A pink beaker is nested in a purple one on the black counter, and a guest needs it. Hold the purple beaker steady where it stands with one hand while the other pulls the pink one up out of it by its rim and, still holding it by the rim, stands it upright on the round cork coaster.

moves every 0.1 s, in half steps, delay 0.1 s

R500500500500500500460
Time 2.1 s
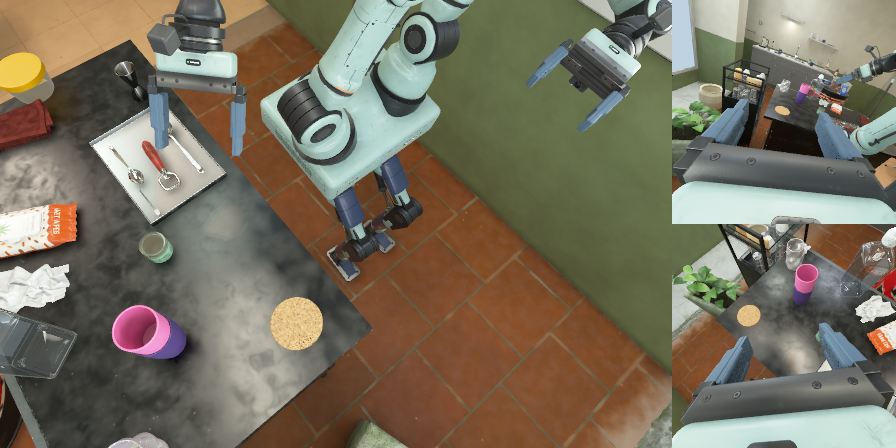C565 R454621331490573433401489503094e529595396 L589621354427507432432487572094e587591449

R497502497500500500460 L493510485503502497500
R495504491500500500460 L484528461509504495500
R489510480502500499486 L470550434515506490500
R482514468500502497500 L456566410522508485500
R475520456502502496500 L444576399522510482500
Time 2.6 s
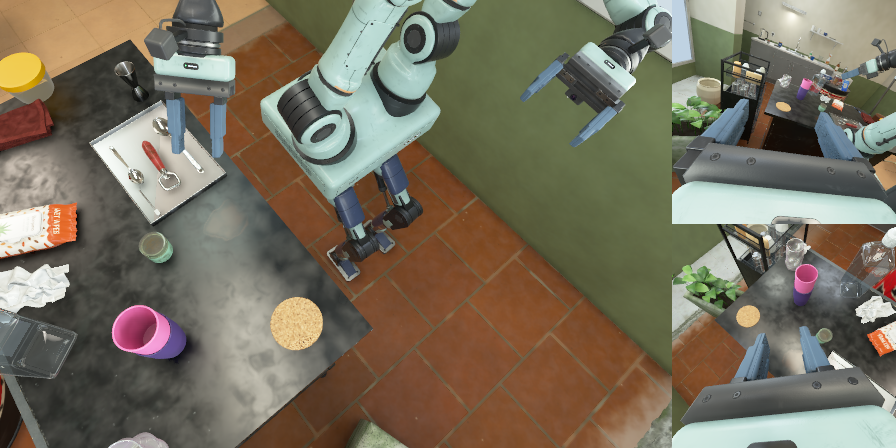C565 R453622329490573433401489503044e528594395 L586626348426513434433485573094e589591445

R469522448502502496500 L436580392521510481500
R468526444502502496500 L429580393518508481500
R466526442502502496500 L423578395515508477500
R465528441501502494500 L416574398512508477500
R465528441501502494500 L408570402509508480500
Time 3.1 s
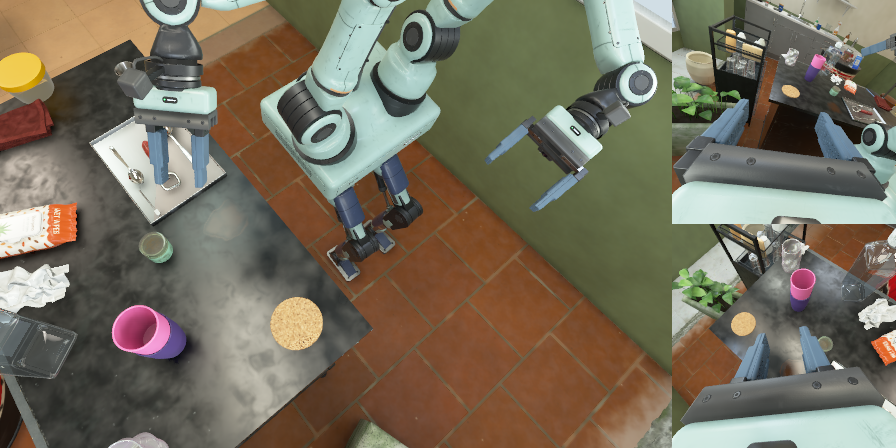C565 R448626320491574434400492504044e521590390 L574640329425530441436484575094e595595429

R465528441501502494500 L404566406507506479500
R465526441502504496500 L398562408503506482500
R466526442502504496500 L393558411501504482500
R466526442502504496500 L388554415499504483500
R467528439502502496500 L382548420496504485500
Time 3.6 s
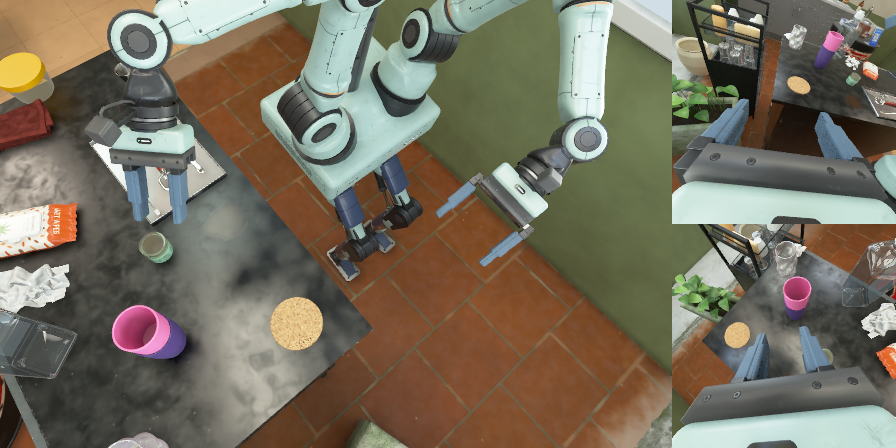C565 R440632307493576435400496506044e511587382 L552654308427543447438490578094e594600410

R465526441502502496500 L377544424494504487500
R465528441501502494500 L372540431492502491500
R465526441501502494500e450500453 L371536435491500492500
R465528441501502494500 L367532440489500493500
R465526441502502496500 L362528447488500494500
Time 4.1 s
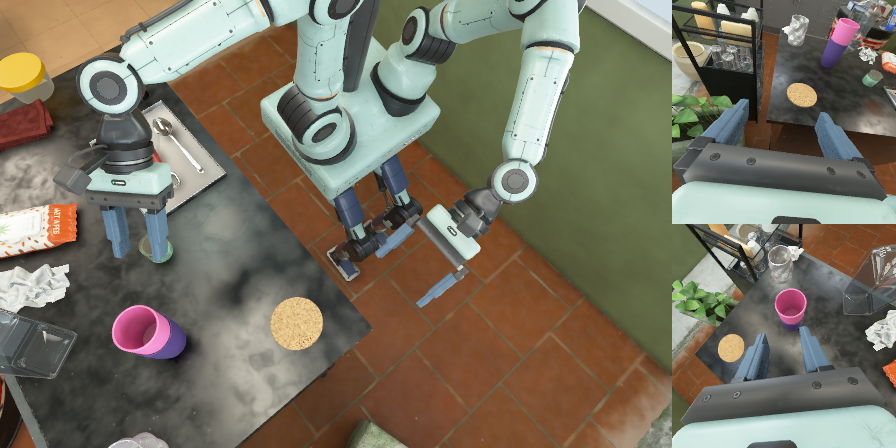C565 R433637295495577436400499507044e500585374 L527663294429547447439499579094e586605394

R466526442502502496500 L359524452488498497500
R468526444502502496500 L355520457487498500500
R469524445502502496500 L356518464488496502500
R471522449 L354514468488496504500
R474520454500502497500 L352512475488494507500
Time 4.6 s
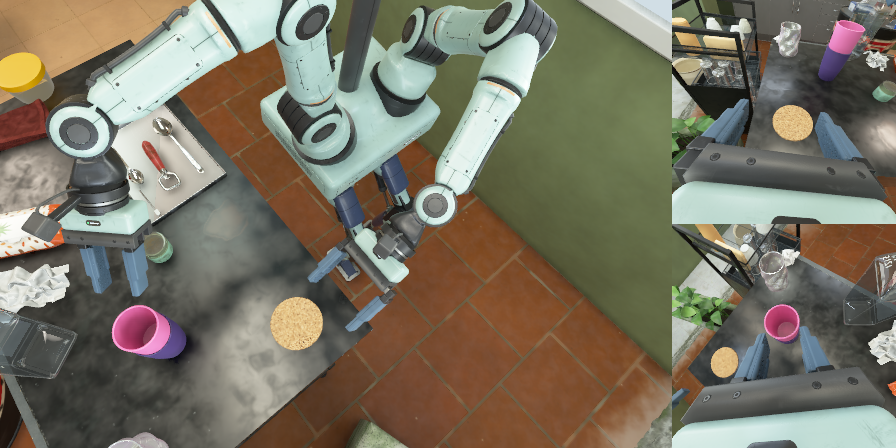C565 R426643284496578437400502508044e489587366 L499667285430543442439506579094e574613381

R476518460 L350512482486494508500
R481514467 L352510491488492510500
R484512474 L355506496488490514500
R488510479 L356502500490488516500
R490506485 L360502505491484520500
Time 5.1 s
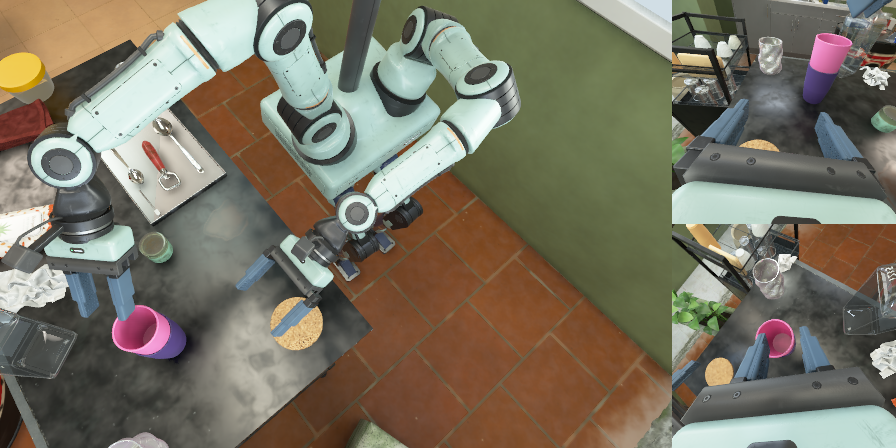C565 R422646277497578437400503509044e481589361 L471670284430535437436509576094e568632367

L365506511492484522500
R496502495 L371512519492482522500
L392512522493484521500
L417512521495486517500
L448508516
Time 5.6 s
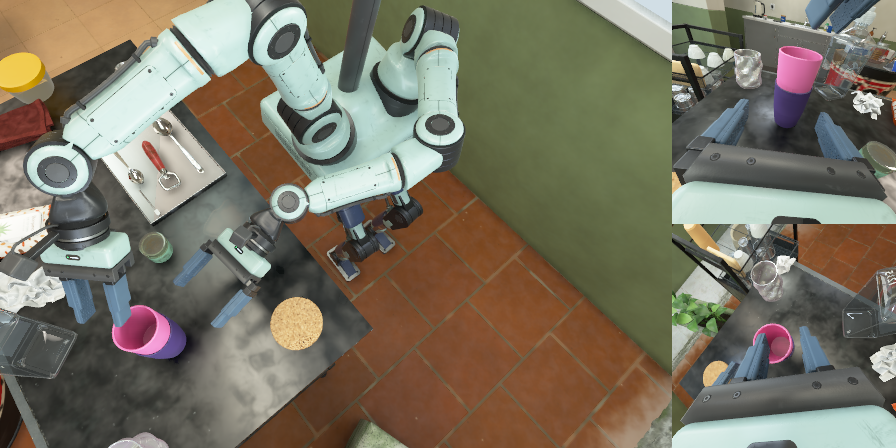C565 R421647275497578437400503509044e480589359 L444671286434522429427503568094e551655360

L472506510499496506500
hold
hold
hold
L500500500
R502502499 L497500497498500501500
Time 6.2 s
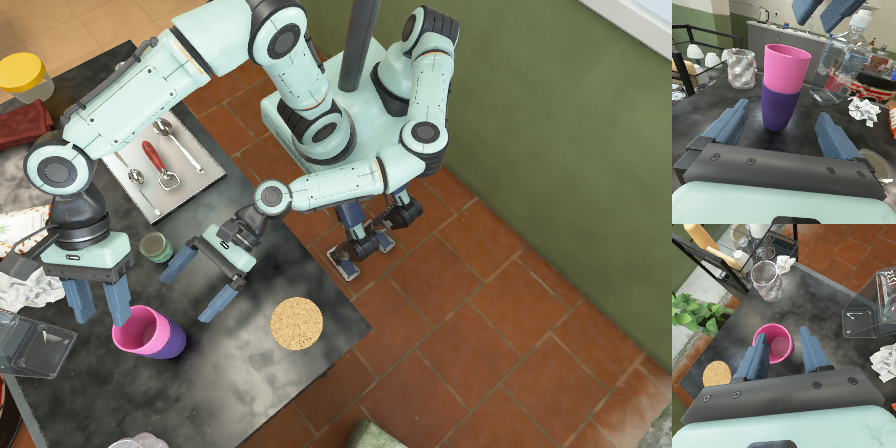C565 R420647275497578437400503509044e479589359 L438673288436519426424500566094e545660360

R502514493 L489502483495500504500
R500532487 L478504469492498506500
R500552484 L466506455489498509500
R499564486 L459508446488498510500
R500564490 L459508446488498510500
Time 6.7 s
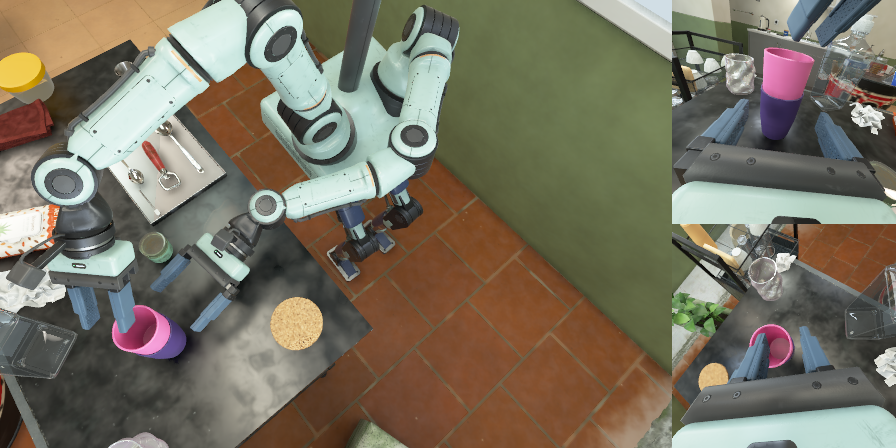C565 R421652273497578437400503509044e478590358 L434673283436513425424500565094e540664361

R499554496 L464510449489498509500
R499542498 L470508460492498506500
R500528500 L477510468494498505500
L484508477
L490506485
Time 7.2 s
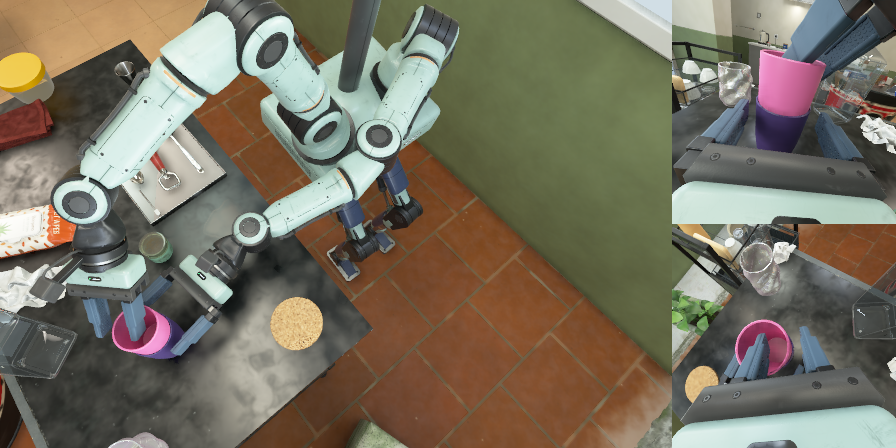C565 R420661272497578437400503509044e475591357 L427674274436505423423500564094e524670366

hold
hold
hold
R500500500500500500460
R500500500500500500460
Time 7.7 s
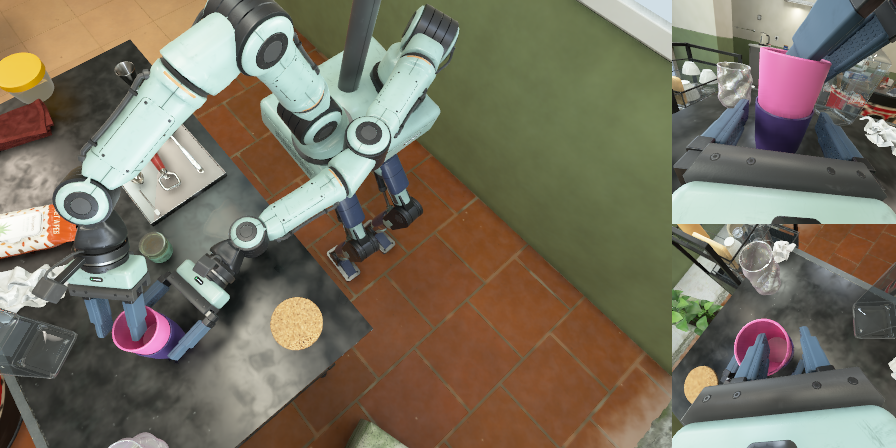C565 R421662273497578437400503509041e475591356 L426675273436504423423500564094e519670369

R500500500500500500474
hold
hold
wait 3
L500500500500500500463
hold
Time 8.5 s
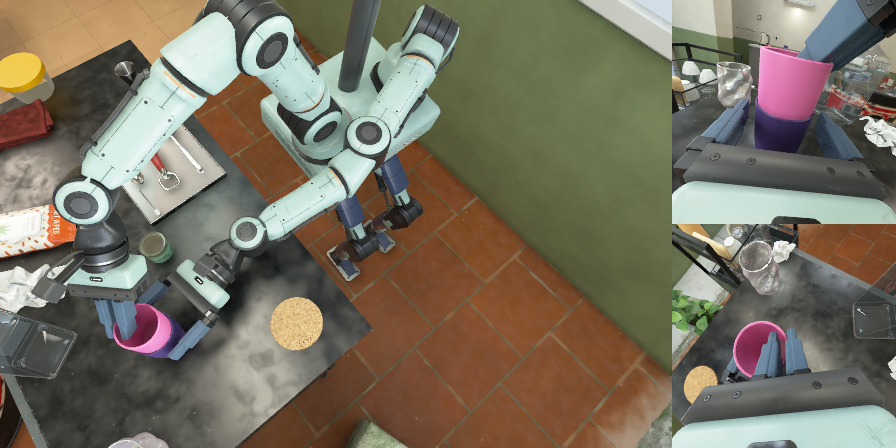C565 R420662273496578437400503509012e475591356 L426675273436504423423500564094e519670369

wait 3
R500498497
R500490497
R500476497502500499500
R500460497
R500440497
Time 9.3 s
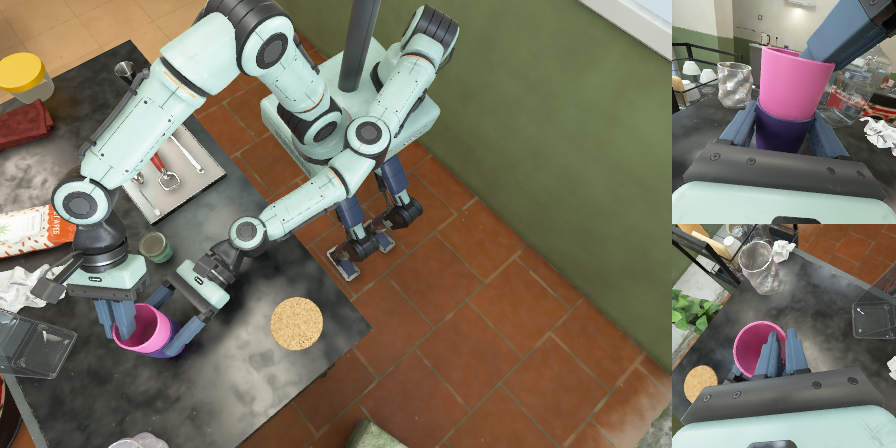C565 R420661273497578438400503509012e475591357 L426675273436504423423499564070e519670369

R500424497
R500428500 L500506500
R500438500
R500458500
hold
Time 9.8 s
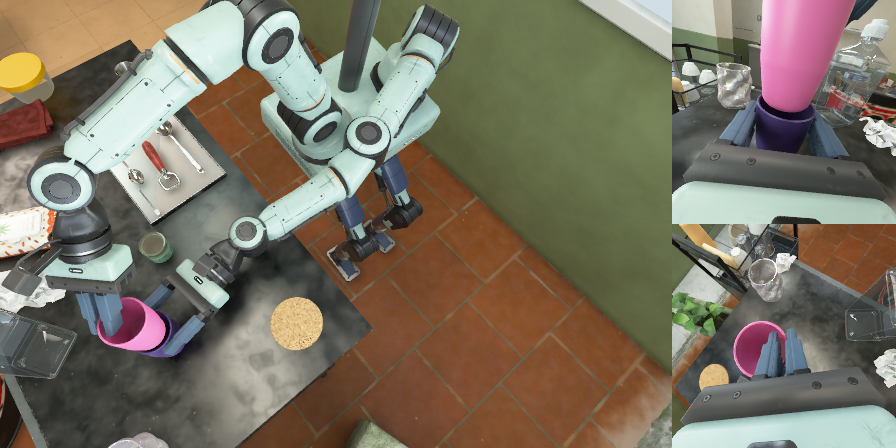C565 R420649272497578438400503509012e477590358 L426675273436504423423500564070e519670369

hold
hold
hold
R523500494500504500500
R551500487500510500500
R587502481500518500500e558484525
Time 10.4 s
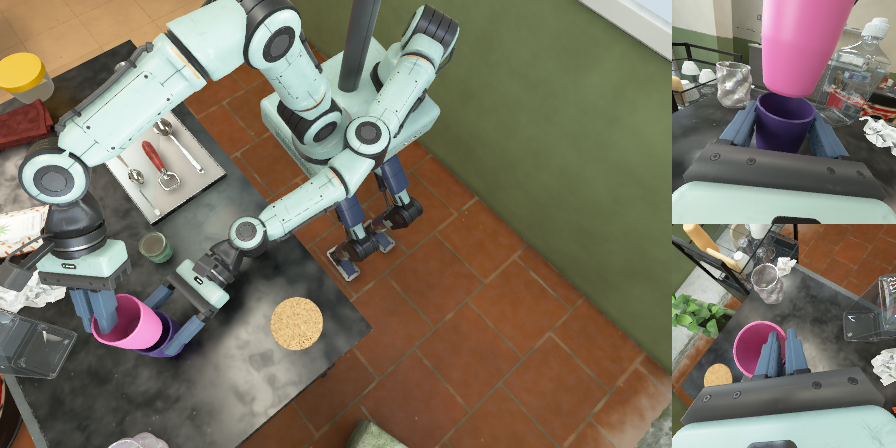C565 R421646272497578438401503510012e478590358 L426675273436504423423500564070e519670369

R613504481500524500500e576484531
R631506490500528500500
R639510501500530500500
R640512518500530500500
R637516533500530500500e638510543
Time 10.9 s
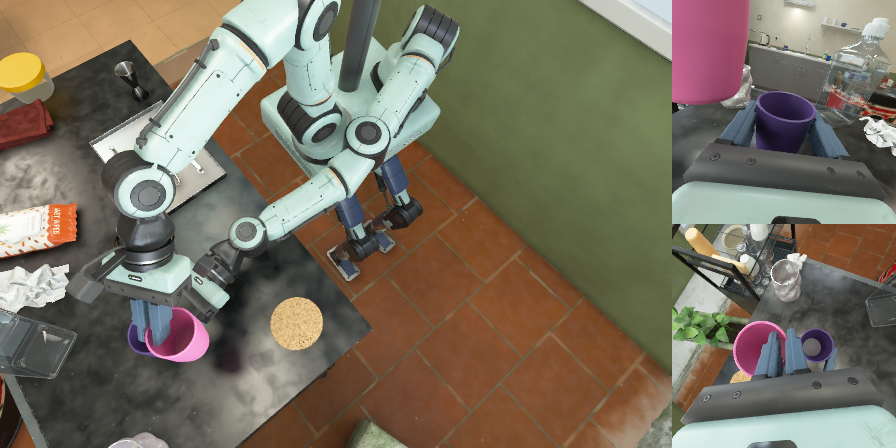C565 R442647269487578439403503525012e493587365 L426675273436504423423500564070e519670369

R630526550500530500500e656526544
R621538562500530500500e669546541
R607560563502528499500e652554537
R590580558502522499500e632560527
R566594544502516499500e588546517
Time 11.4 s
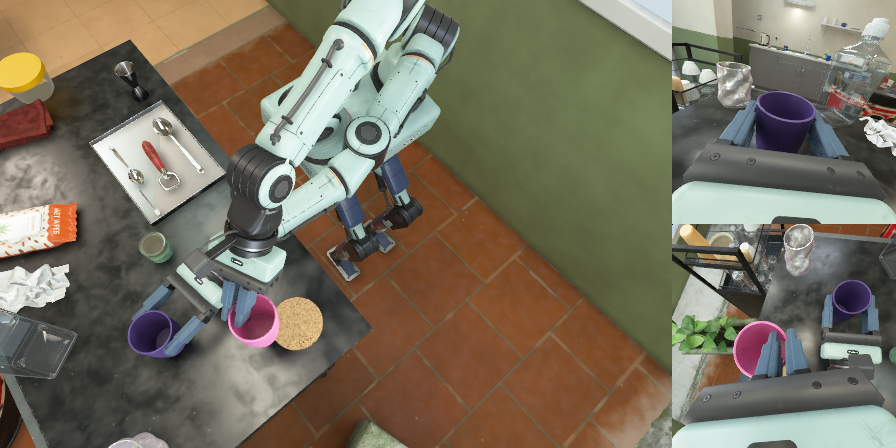C565 R466651277476578442410503543012e523592373 L426675273436504423423500564070e519670369

R545596531e546528506
R528588519
R514574512
R508556507
R504540502e490496488
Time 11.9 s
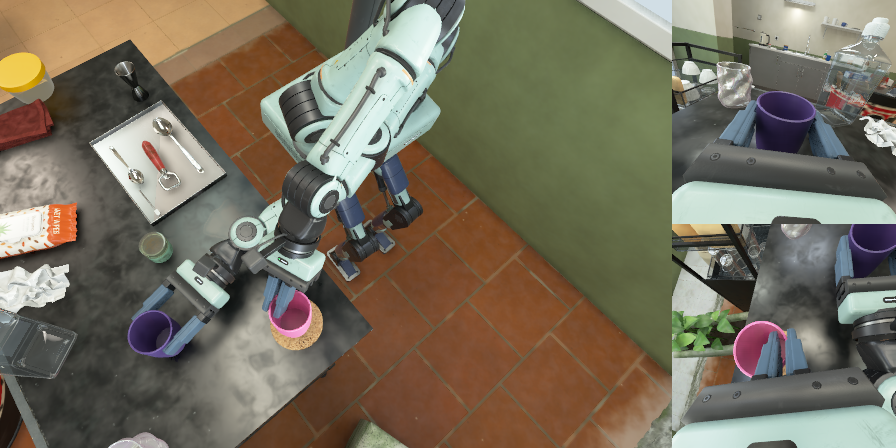C565 R478670284471578445414504551012e534597375 L426675273436504423423500564070e519670369

hold
R500510500
hold
hold
hold
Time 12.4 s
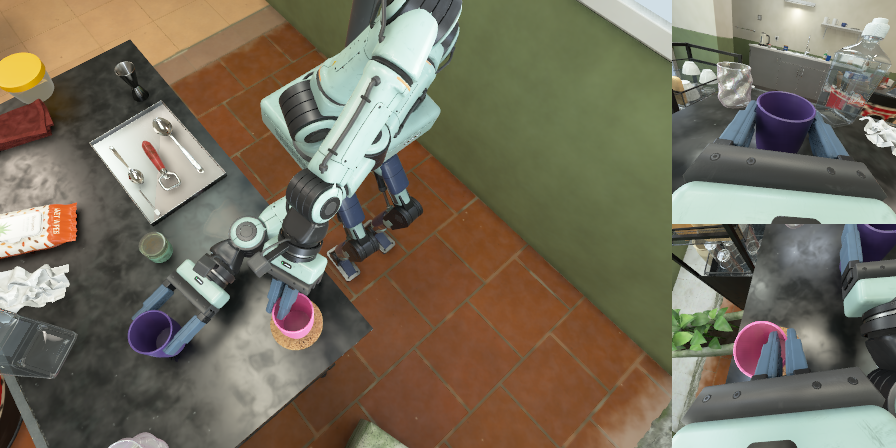C565 R479675284471578445414504551012e532597374 L426675273436504423423500564070e519670369

R500498500500500500500
hold
hold
hold
R500498500
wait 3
R500502500500500500532
hold
hold
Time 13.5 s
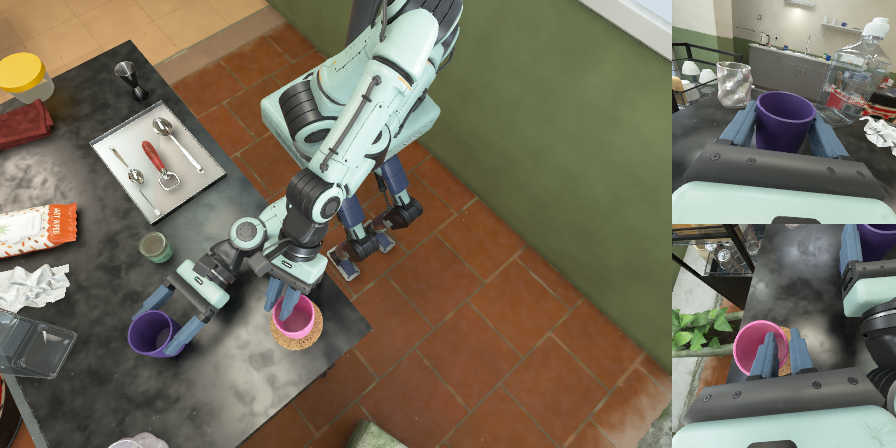C565 R479674284471578445414504551020e533597374 L426675273436504423423500564070e519670369

hold
R499498498 L500500500500500500524
R499484498
R499466498 L503500503
R501434504501500502500 L515496519
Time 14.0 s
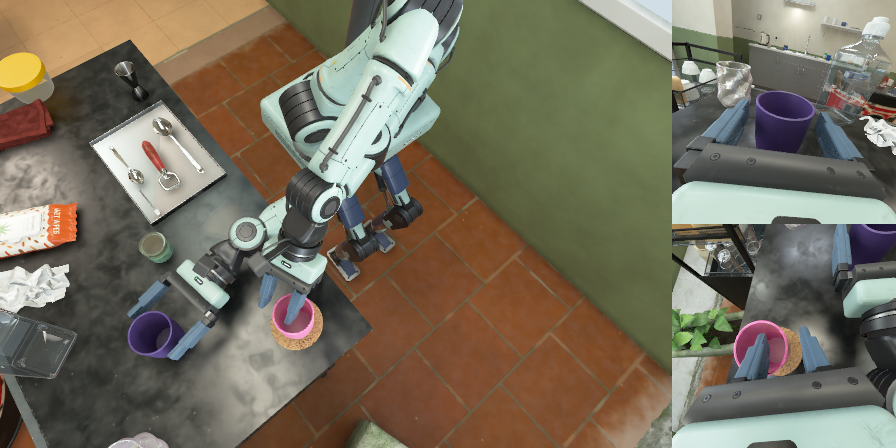C565 R479673284471578445414504551044e533597374 L426675273436504423423500564094e519670369

R506410511 L530494537
R512402521 L550492560503500497500
R517406530 L563492575503500495500
R516424533 L563496578
R514442530 L553500565
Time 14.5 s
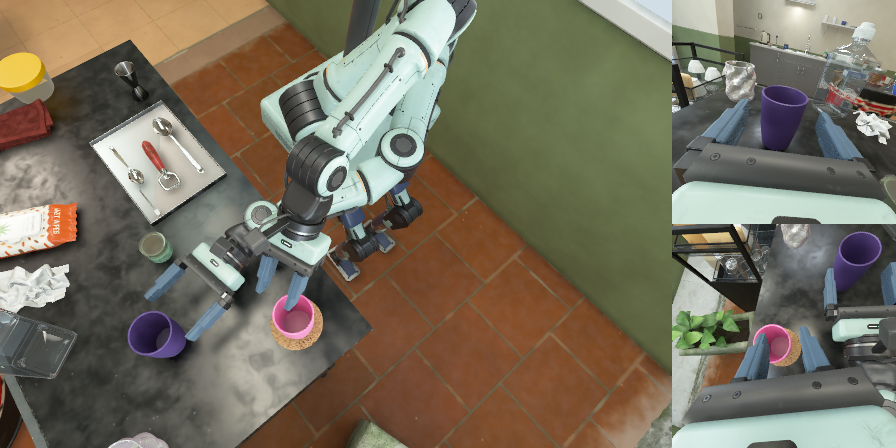C565 R480657287471578445414503551044e540601380 L434674282436506423423500564094e535671362

R511464520 L535500544503500497500
hold
hold
hold
hold
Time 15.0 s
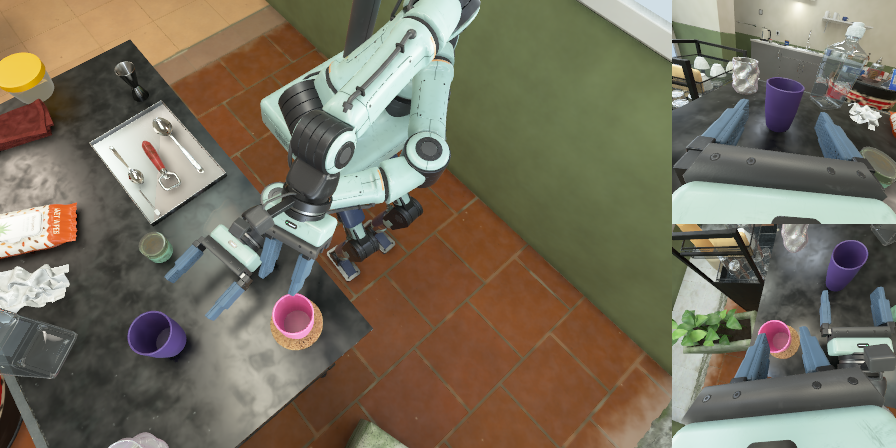C565 R482651291471578445414503551044e542603384 L440674289436508423423500564094e548671360

hold
hold
L500500500
hold
hold
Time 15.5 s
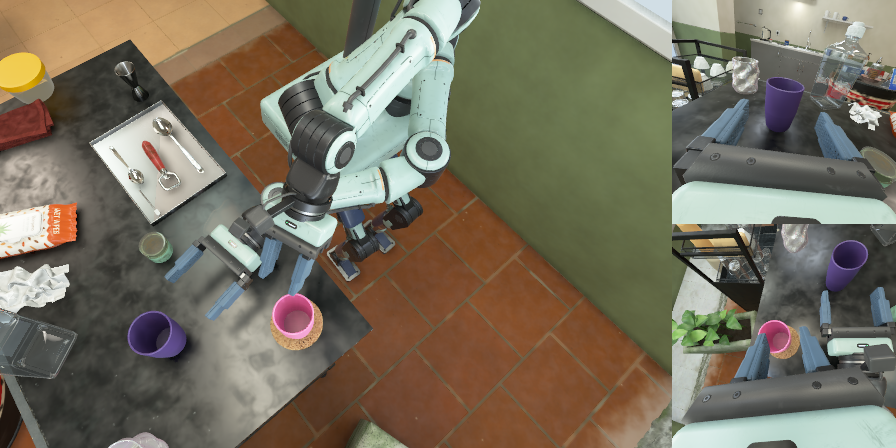C565 R482651291470578445414503551044e542603384 L440674289436508423423500564094e548670360

hold
hold
hold
hold
hold
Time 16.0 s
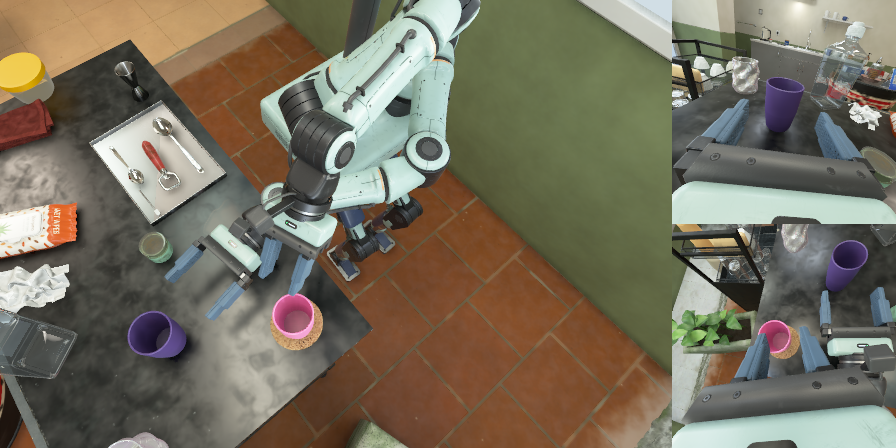C565 R482651291470578445414503551044e542603384 L440674289436508423423500564094e548670360

done
